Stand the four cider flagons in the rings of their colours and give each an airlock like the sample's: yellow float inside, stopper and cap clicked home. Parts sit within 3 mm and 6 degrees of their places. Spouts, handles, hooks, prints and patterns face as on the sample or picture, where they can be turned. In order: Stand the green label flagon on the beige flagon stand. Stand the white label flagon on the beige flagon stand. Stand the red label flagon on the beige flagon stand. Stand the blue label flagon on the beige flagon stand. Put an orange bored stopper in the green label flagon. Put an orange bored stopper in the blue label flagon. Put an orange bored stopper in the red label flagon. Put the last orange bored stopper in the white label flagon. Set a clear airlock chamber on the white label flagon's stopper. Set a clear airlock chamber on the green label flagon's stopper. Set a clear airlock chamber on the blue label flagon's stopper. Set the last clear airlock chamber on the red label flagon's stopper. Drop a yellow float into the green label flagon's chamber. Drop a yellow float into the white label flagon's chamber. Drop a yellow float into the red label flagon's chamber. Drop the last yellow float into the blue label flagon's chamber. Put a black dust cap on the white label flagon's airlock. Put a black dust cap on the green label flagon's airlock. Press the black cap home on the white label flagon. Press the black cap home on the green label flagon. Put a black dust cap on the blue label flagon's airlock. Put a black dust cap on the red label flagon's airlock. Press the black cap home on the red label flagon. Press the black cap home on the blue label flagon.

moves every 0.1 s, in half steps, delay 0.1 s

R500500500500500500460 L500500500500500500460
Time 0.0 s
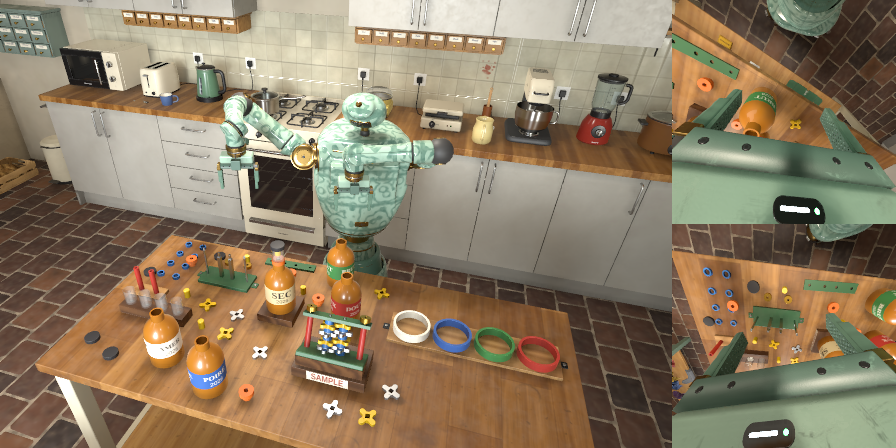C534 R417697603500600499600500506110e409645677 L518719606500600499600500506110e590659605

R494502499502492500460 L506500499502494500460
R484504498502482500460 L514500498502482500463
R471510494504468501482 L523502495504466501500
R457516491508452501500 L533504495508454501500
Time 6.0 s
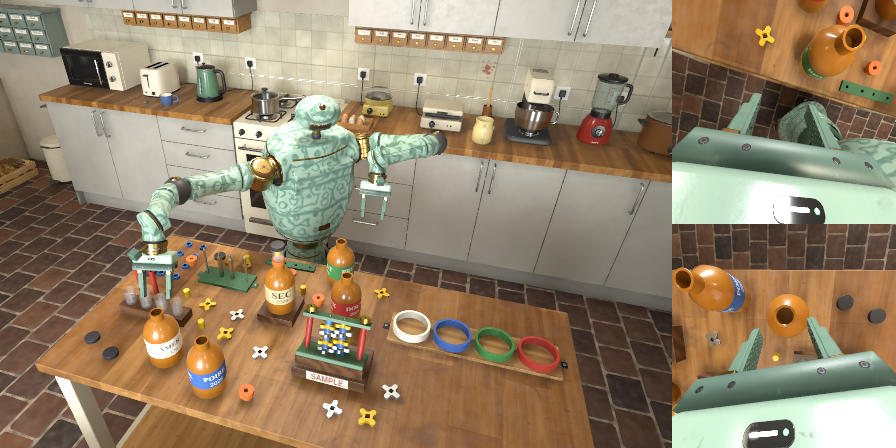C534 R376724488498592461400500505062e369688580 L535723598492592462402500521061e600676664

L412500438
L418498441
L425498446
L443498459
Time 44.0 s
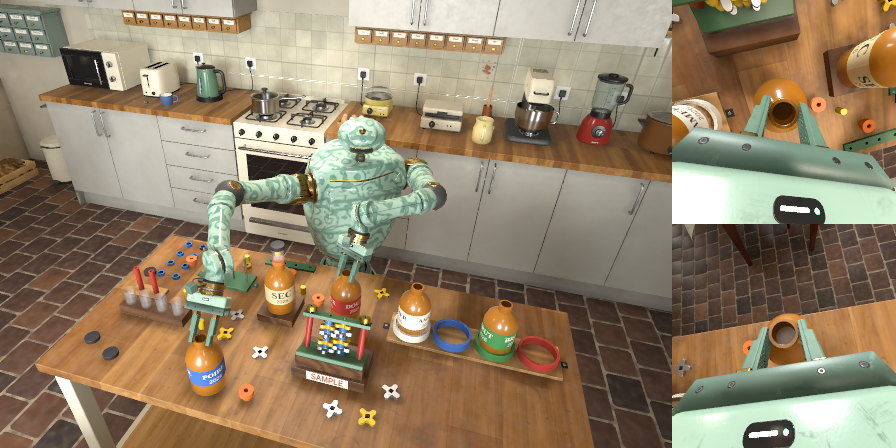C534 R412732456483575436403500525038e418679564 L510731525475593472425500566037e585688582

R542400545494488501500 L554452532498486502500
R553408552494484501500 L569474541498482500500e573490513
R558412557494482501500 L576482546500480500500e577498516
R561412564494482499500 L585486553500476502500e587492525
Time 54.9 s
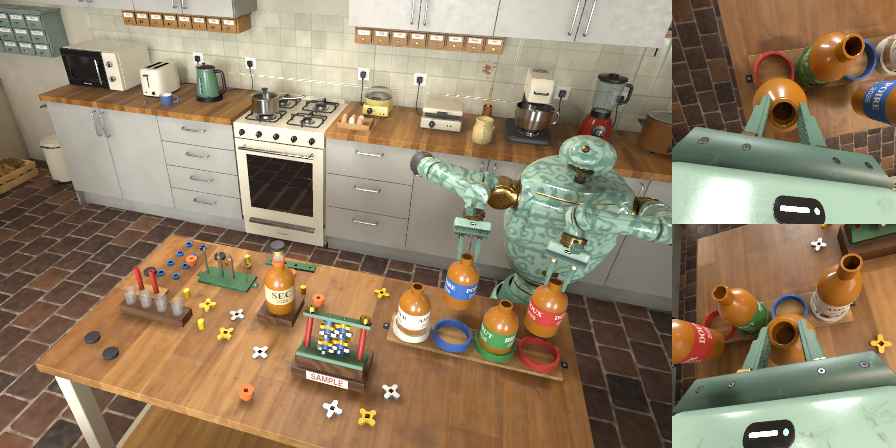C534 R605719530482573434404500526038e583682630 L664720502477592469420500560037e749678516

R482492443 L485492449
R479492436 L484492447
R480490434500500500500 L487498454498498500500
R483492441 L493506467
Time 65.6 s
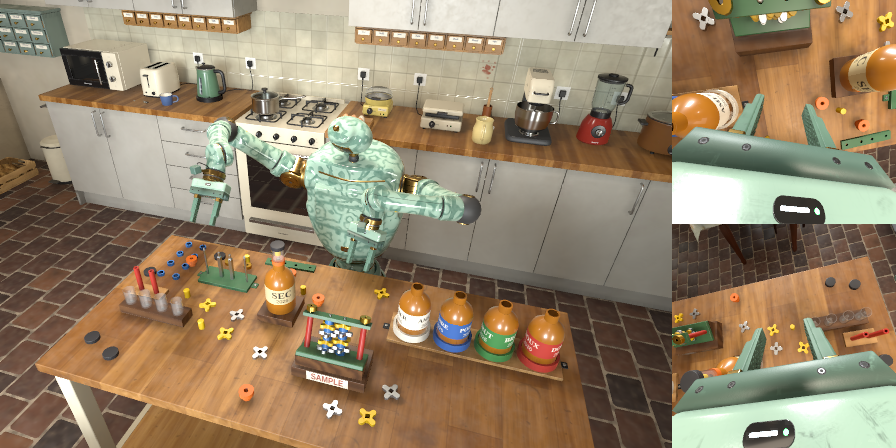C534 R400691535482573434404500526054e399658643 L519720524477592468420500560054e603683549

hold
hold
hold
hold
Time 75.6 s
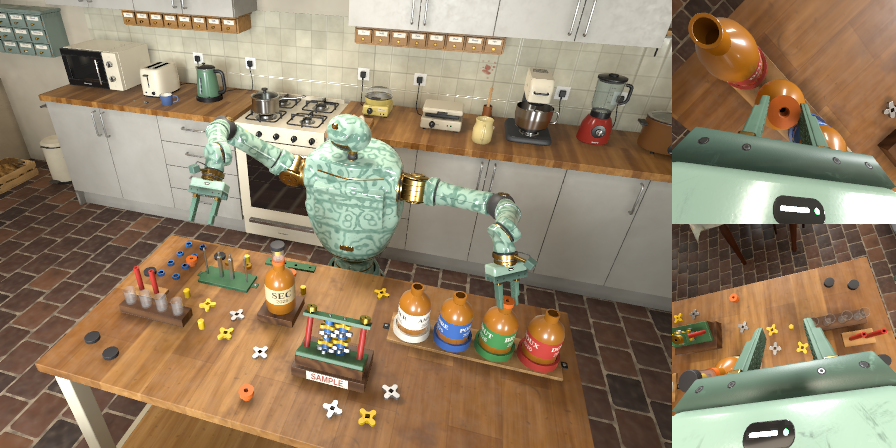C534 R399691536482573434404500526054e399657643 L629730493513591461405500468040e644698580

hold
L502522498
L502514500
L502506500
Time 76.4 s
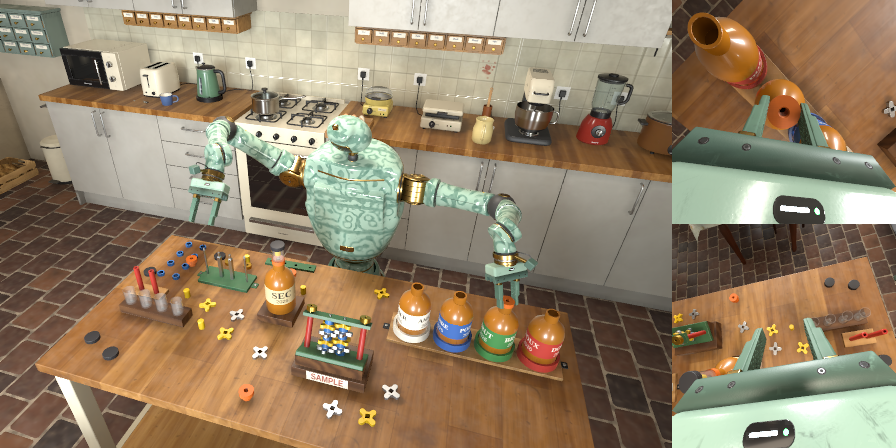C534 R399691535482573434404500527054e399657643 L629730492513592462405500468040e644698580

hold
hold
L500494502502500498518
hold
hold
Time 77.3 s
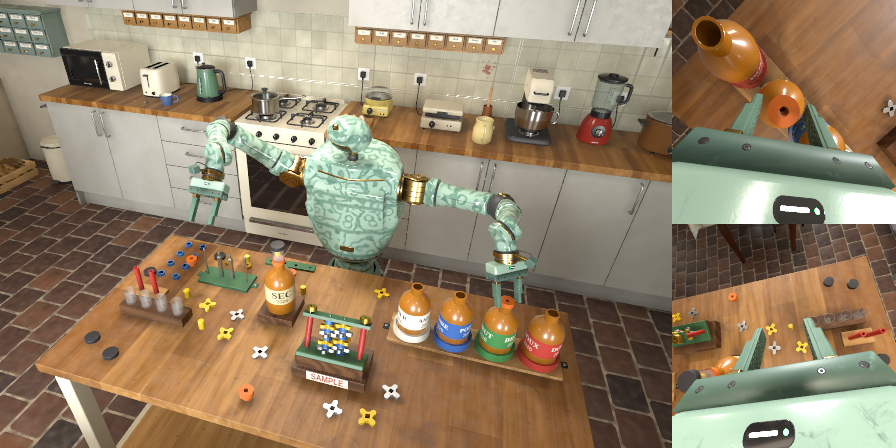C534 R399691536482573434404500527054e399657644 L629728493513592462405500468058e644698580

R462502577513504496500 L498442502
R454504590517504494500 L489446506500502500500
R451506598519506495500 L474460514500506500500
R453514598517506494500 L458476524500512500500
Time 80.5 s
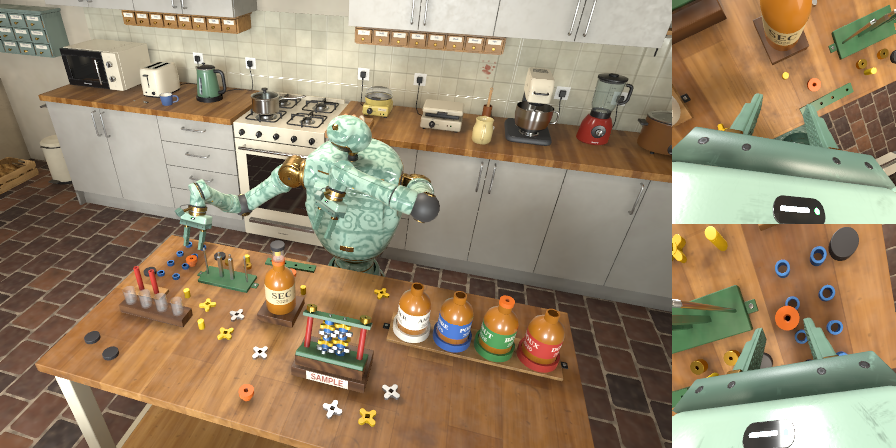C534 R366762601486592464407500537054e403754670 L490719566469592476440501580058e570679546

L434576537500522502500
L445586532502520502500
L455592528502520502500
L464598523500518502500
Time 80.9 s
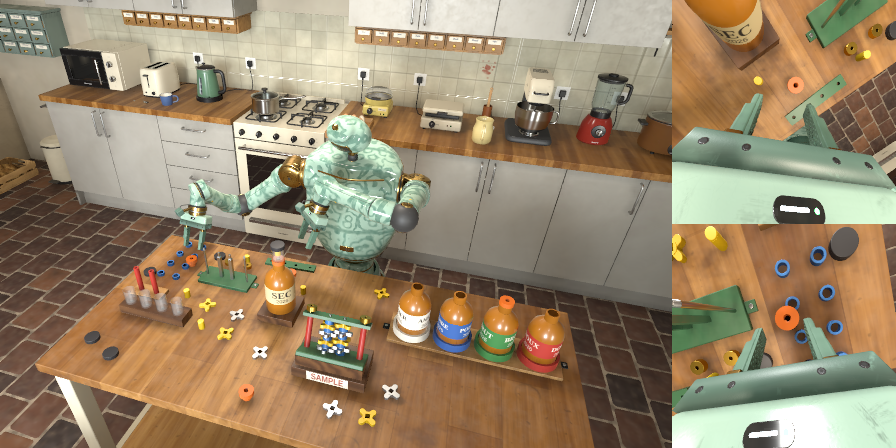C534 R366762601486592464407500537054e403754670 L474738575465592483456500590058e555689546

L471598520500514502500
L476586515500512502500
L482568511500510502500
L489544508500506502500
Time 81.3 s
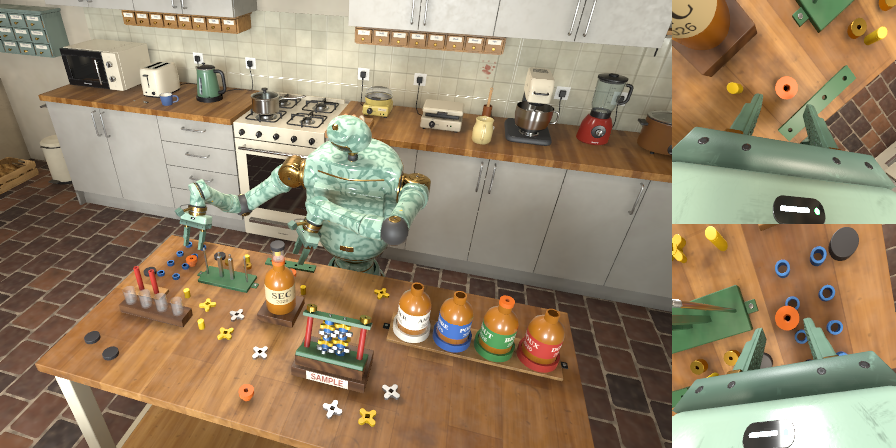C534 R366762601486592464407500537054e403754670 L468756579464592486465500594058e549702547

L495520503
hold
hold
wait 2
R495510493500500500503 L488508496
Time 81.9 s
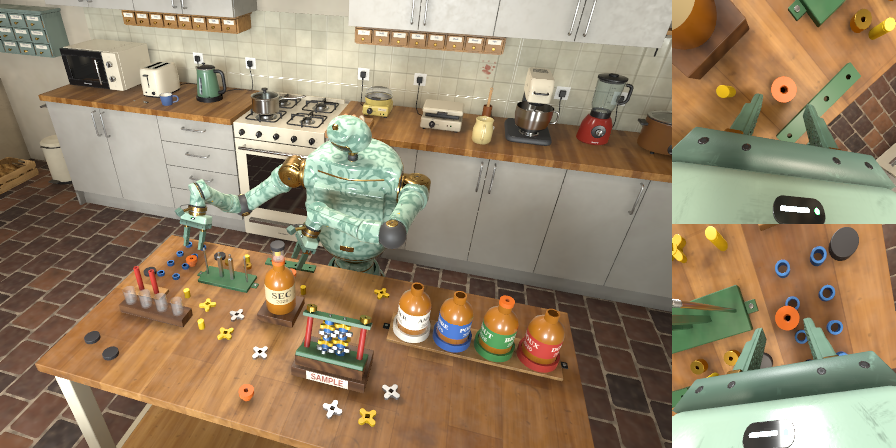C534 R366762601486592464407500537054e403754670 L466762579462592487468500595058e548706547

R488522484 L475518492502502498500
R485532480 L469528489
R487540482 L473532490
R492538489e529532472 L483532493
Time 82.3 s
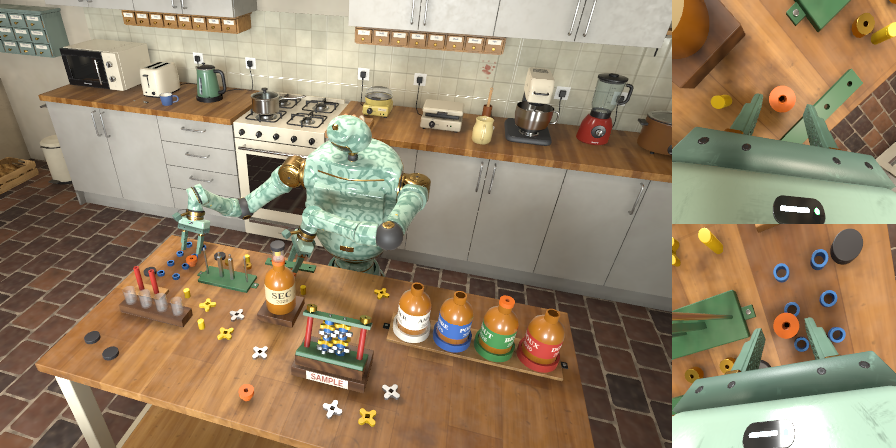C534 R364766599486592464407500537057e405757666 L463765578463592488469500595058e545709549

R499534496 L494534499
R500528500 L500530500
R500522500 L502524500
R500512500 L500512500
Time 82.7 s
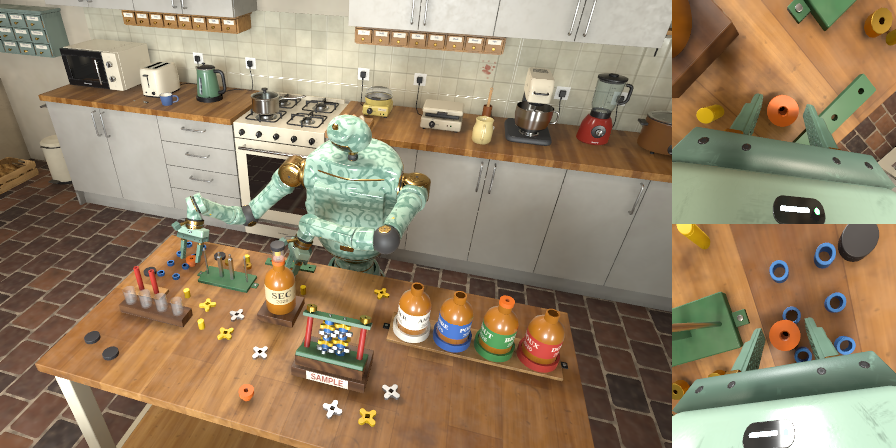C534 R363775597486592464407500537057e410763662 L459773577463592488469500595058e544714550

hold
hold
hold
R502498500500498500460 L502500502500500500460
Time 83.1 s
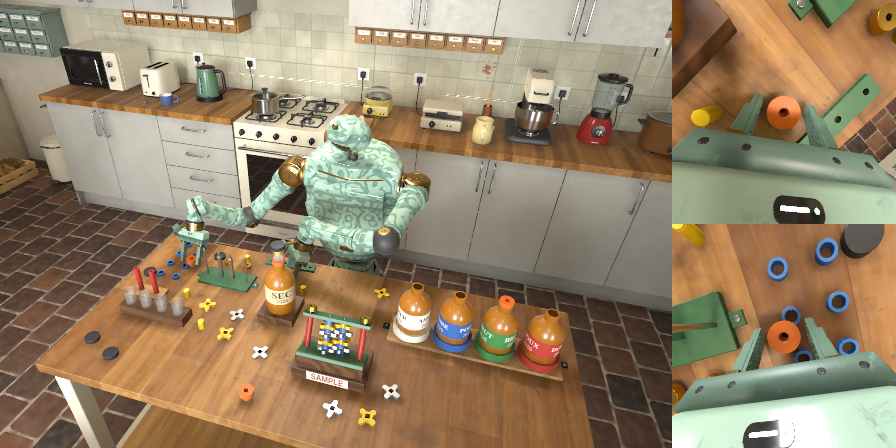C534 R363777596486592464407500537057e411764661 L459775577463592488469500595058e544715550

R502498502500498500460 L502500502500500500460
R500500502500500502460 L500498500500500500460
L500498500500500500490
R502490500 L500490500500500500490
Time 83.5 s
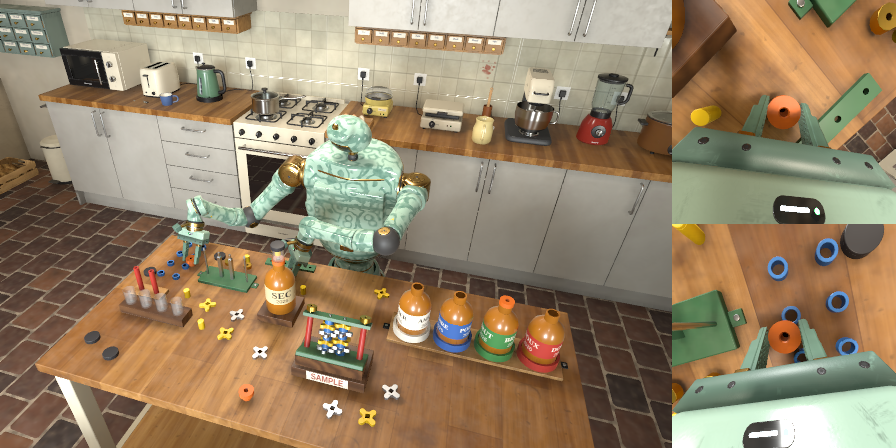C534 R363777597485592464407499536040e411764661 L459775577463592488469500595041e544715550

R502472500e484486502 L500476500500500500490
R504448503e468470511 L502458500
R509424505e450448525 L502444500
R519410511500498498500e444432536 L500444500
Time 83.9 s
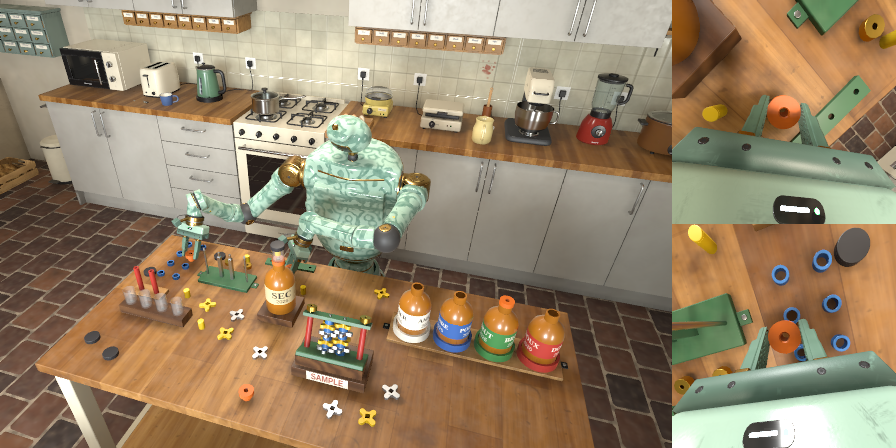C534 R363768597485592464407499536040e408761663 L459768577463592488469500595041e544712550

R530404515 L500454500
R542406516500496498500 L500470500
R548410517
R552410516500496498500
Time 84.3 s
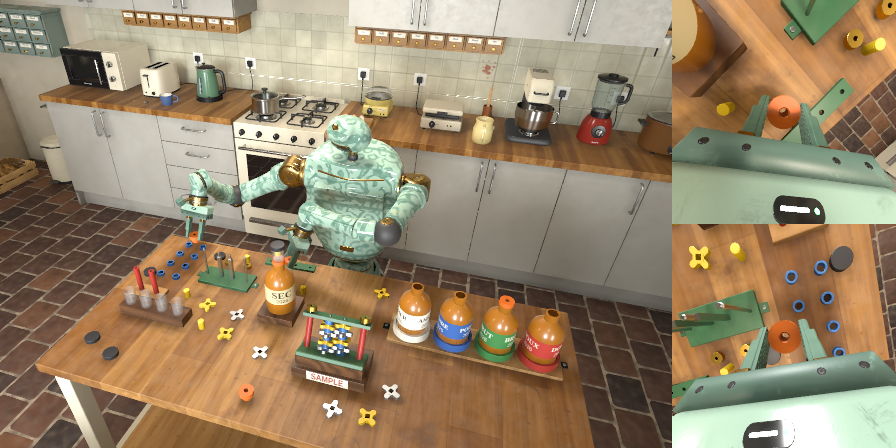C534 R370747599486592463406499535040e396744672 L459760577463592488469499595041e544706549

R559412513500494498500
R566420504500492498500
R576430491502492498500 L502498502
R584444478502490498500
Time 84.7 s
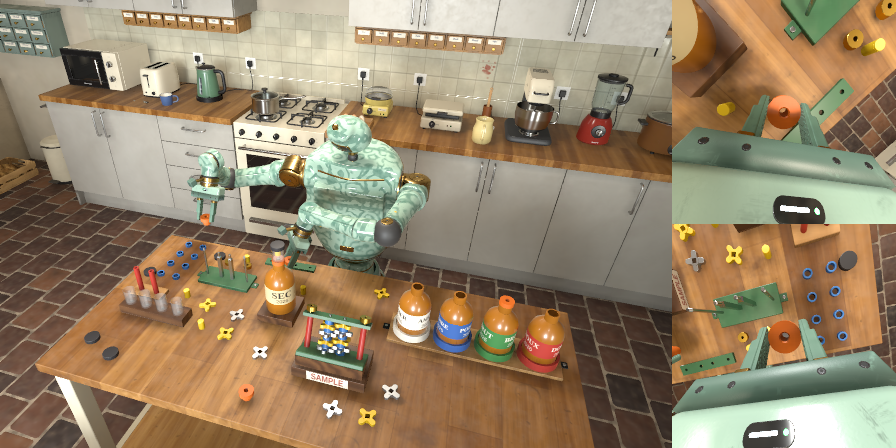C534 R383729601488592463405500531040e390726677 L459760577463592488469499595041e544706549

R590458469500488498500
R593470461498488498500
R592480455498488500500
R592488451498486500500
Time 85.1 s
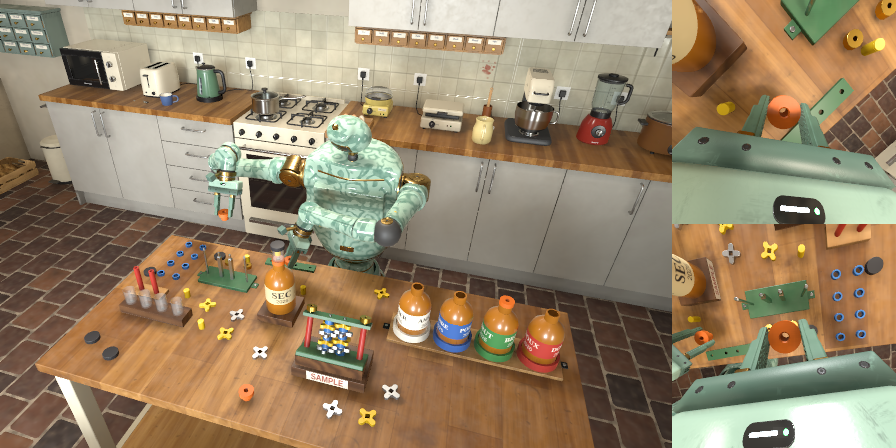C534 R403720593491592463403500523040e385709671 L459760577463592488469500595041e544705549

R593496449498486498500
R591498447498486498500
R589498445498484498500
R587498446498484498500
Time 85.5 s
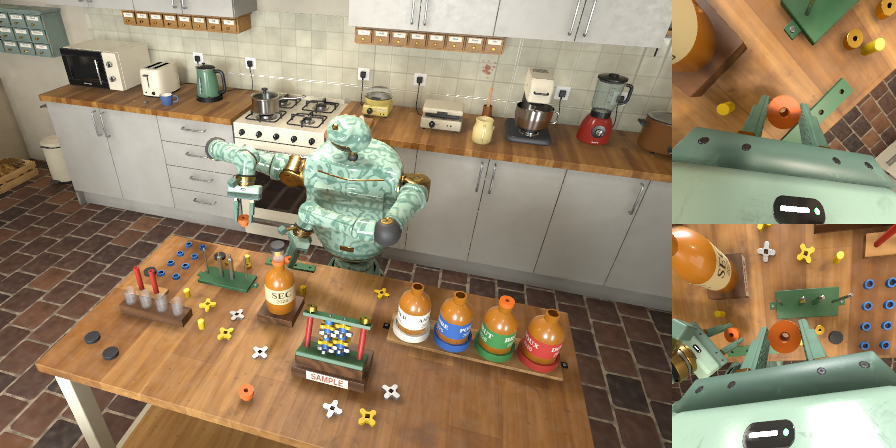C534 R421719582494592462401499514040e385685661 L459760577463592488469500595041e544705549

R585498448498484498500
R571498458498484498500e526450437
R547498473498484500500e514478458
R524498485498490498500
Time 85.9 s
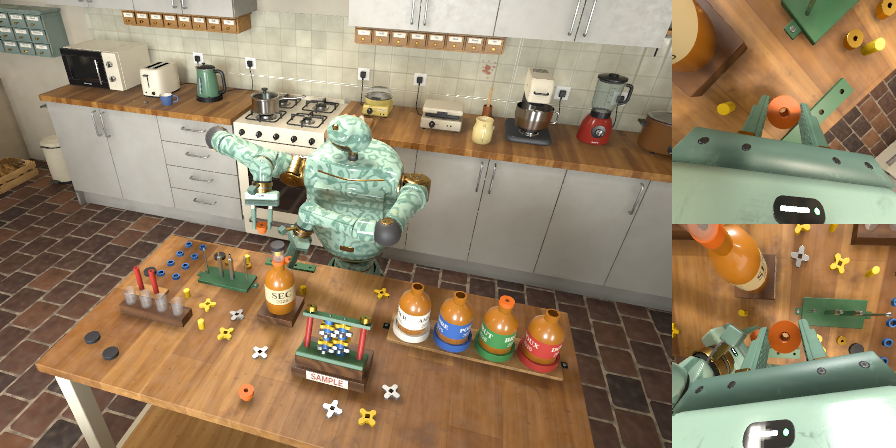C534 R439719571499593462400500502040e391668646 L459760577463592488469499595041e544705549

R509498495498496498500
hold
hold
B500502501
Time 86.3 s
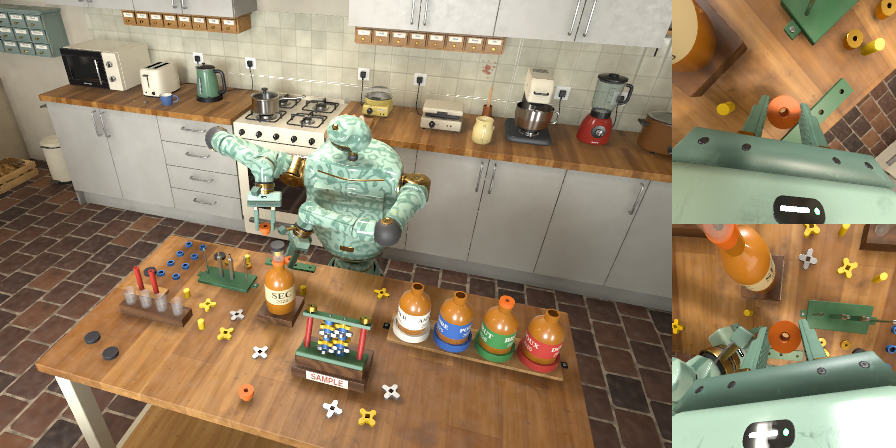C534 R442719570501592462400501498040e392667644 L459760577463592488469499595041e544705549

B500507502
B500515505
B499524508
L504498499 B499532511
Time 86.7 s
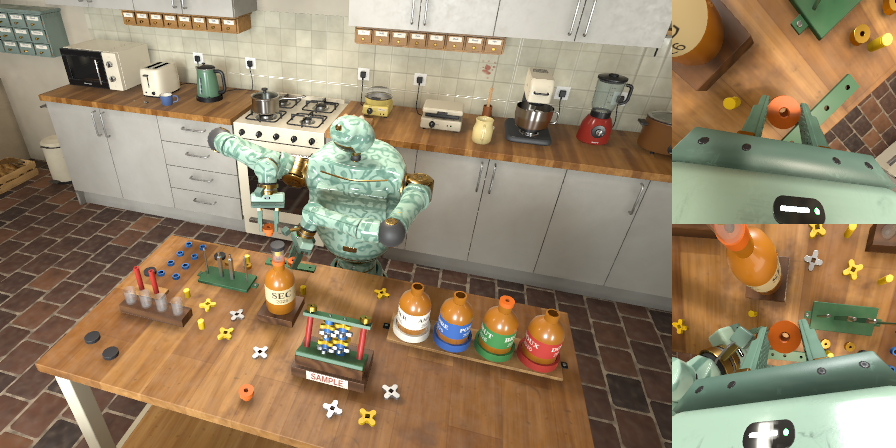C534 R445719568502592461400501497040e395668642 L463760576464592488468500595041e548705549

B499538513
B498545516
B498550518
B498556519
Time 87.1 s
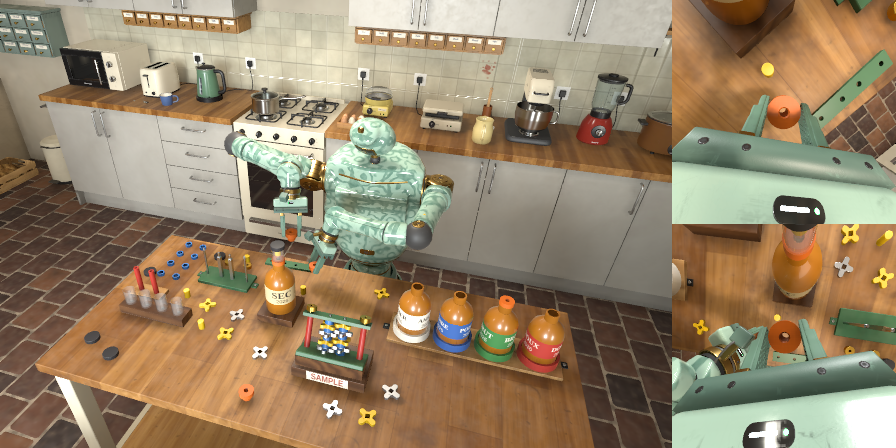C534 R465719561503592462400501493040e412667633 L482760569464592487464500593041e568705546

B498559520
B497563522
B497566523
B497567523
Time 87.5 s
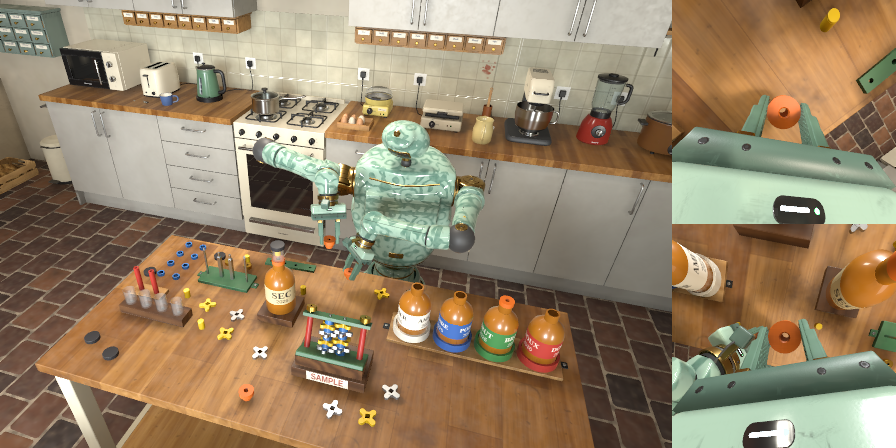C534 R502719550506592462401501486040e440667620 L519760560465592484458499591041e602705543

B497567523
B497566523
B498566523
B498562522
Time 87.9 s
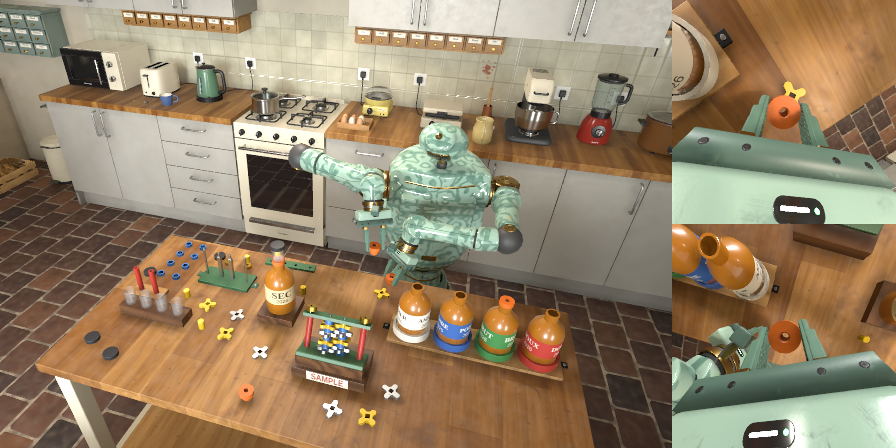C534 R535719544508592462402501479040e472667608 L551760554466592482452499588041e639705542

B498558520
B498555519
B498549517
B498543515
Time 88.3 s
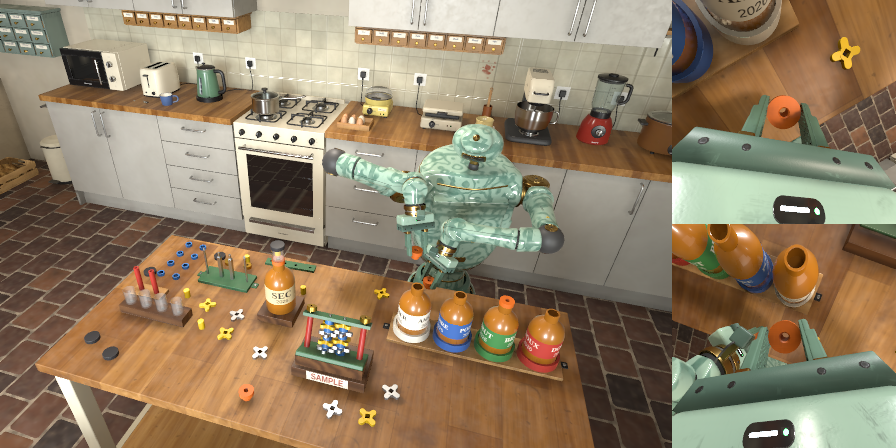C534 R568719538511592463404500473040e502667598 L583760550467592480447499584041e672705544

B499537513
B499528510
B499521507
B500513504
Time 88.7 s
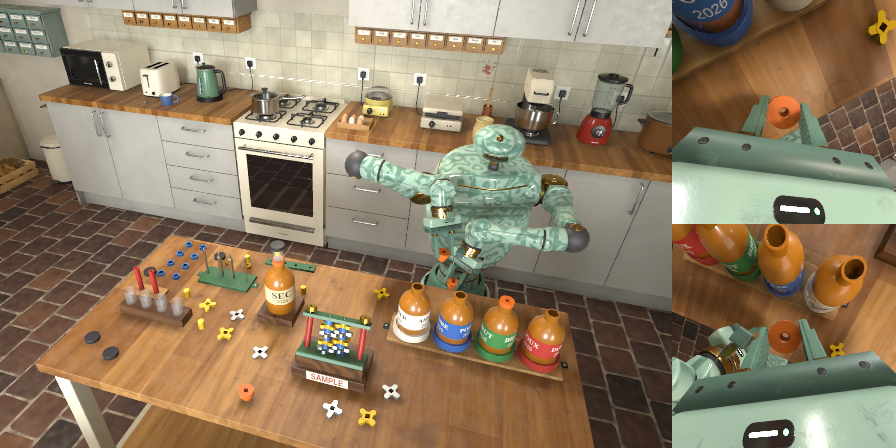C534 R591719536512592464405500469040e520667594 L606760548468592478443499582041e693705546

hold
hold
hold
hold
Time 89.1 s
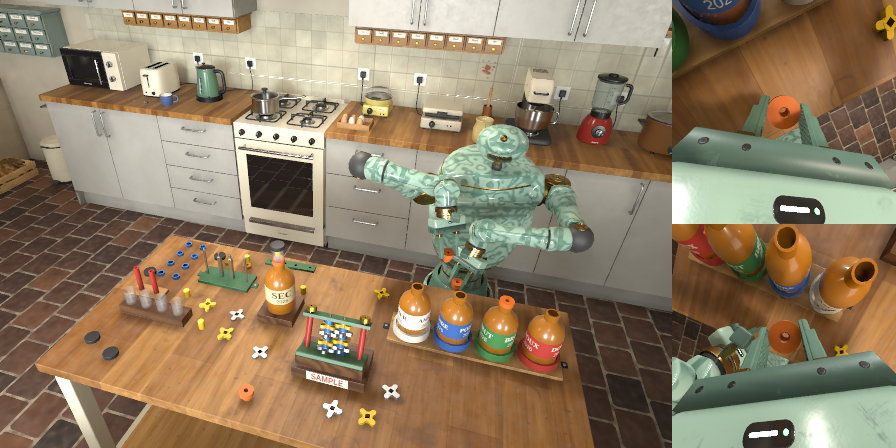C534 R593719536513592464405501469040e524667593 L608760548468592478443499582041e697705546

hold
hold
hold
hold
hold
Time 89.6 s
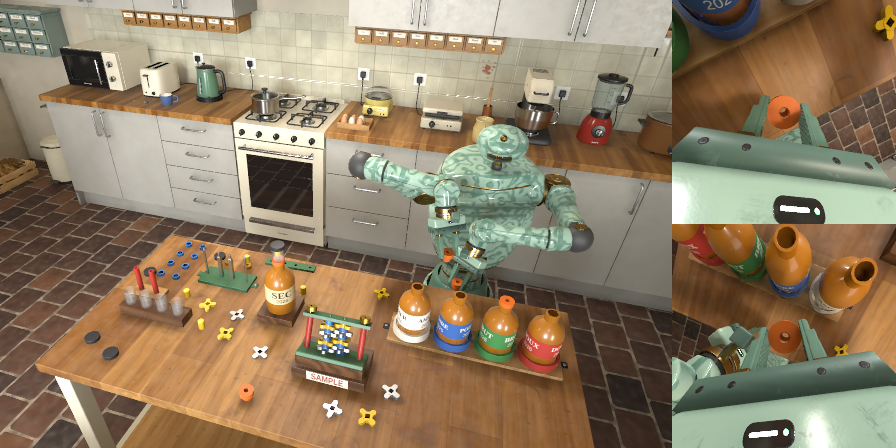C534 R593719536513592464405501469040e524667593 L608760548468592478443499582041e697705546

R502498484 L505482497
R503498464 L507462493500498500500
R504500450 L514440486500494500500
R505500440 L519422481500492500500
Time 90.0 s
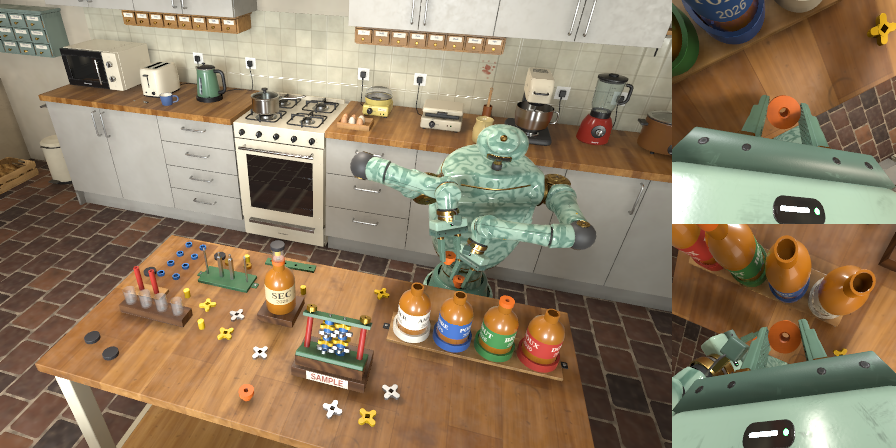C534 R594719531512592464405501469040e525667591 L609754547468592478441499581041e698703546

R505498428 L527412472500492500500
R503498424 L534414465500490500500
R502500436 L543420456500484500500
R500500458 L548428451500482498500
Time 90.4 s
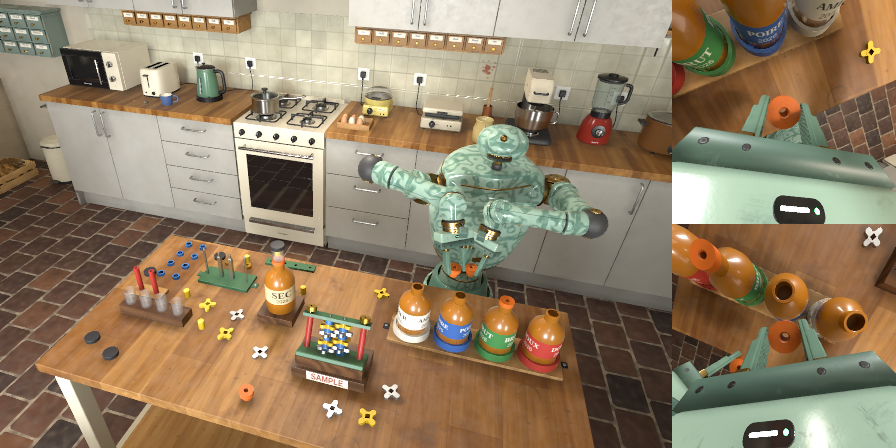C534 R594720515512593464405501469040e531665582 L616736540470592476435499576041e703692547

R501498480 L555438444500480498500
R501498494 L562450437498478500500
L567466431498476500500
R500498502500500502500 L570476428500474500500
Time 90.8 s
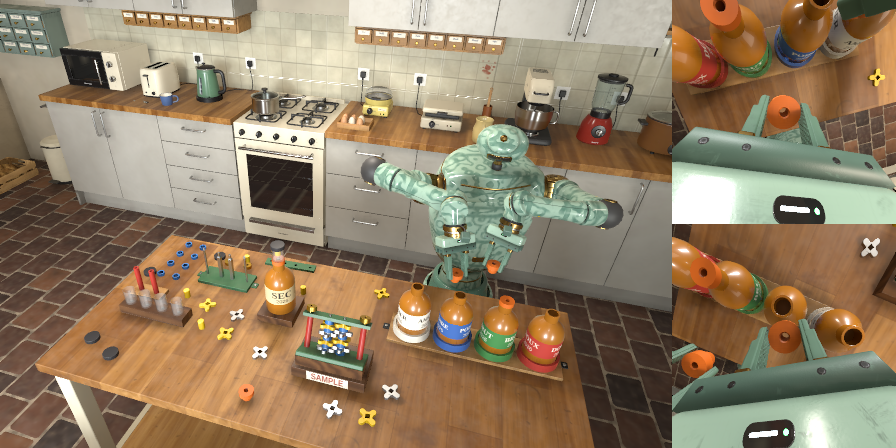C534 R594720511513592464405501469040e533665579 L629723527474592471424499565041e713684548

L569488430500474498500
L572494428498474498500
L572498428498474500500
L574500426500474500500
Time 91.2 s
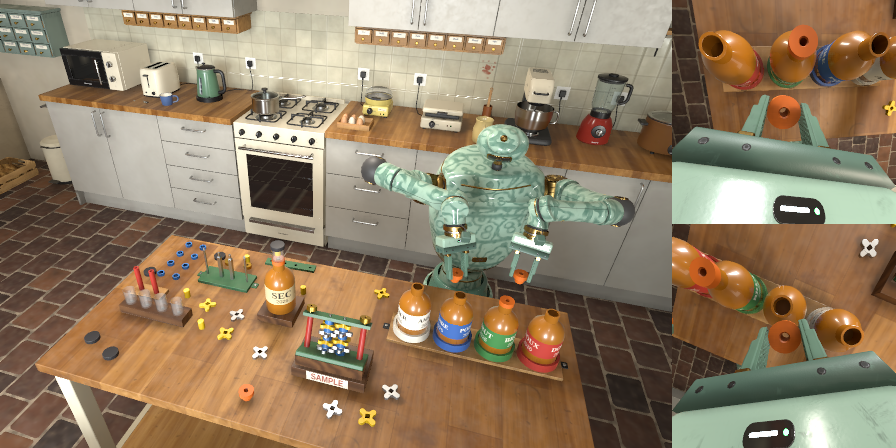C534 R594720511512592463405500469040e534665579 L644720511481592466413499548041e722682550

L569500432500476500500
L562500439498478498500
L545500454498484498500
L531498470498488500500
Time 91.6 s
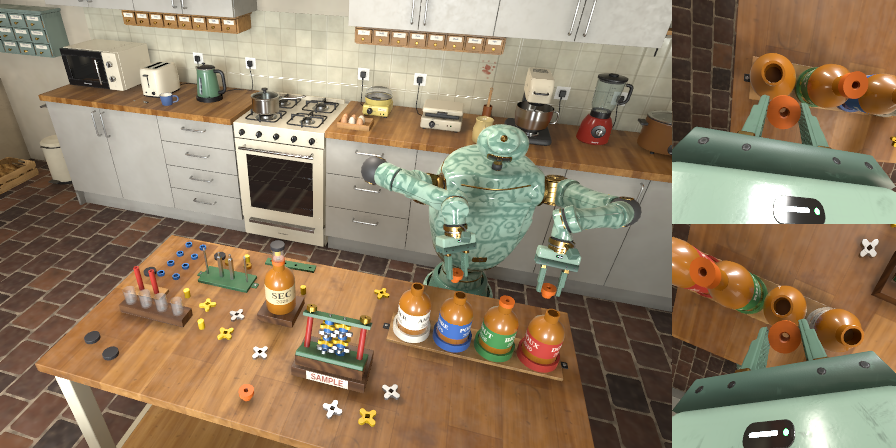C534 R594720511512592464405500469040e534665579 L659721496487592464405499532041e728683551

L514498488
L504498499
hold
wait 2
R506502485e504508486 L494500487
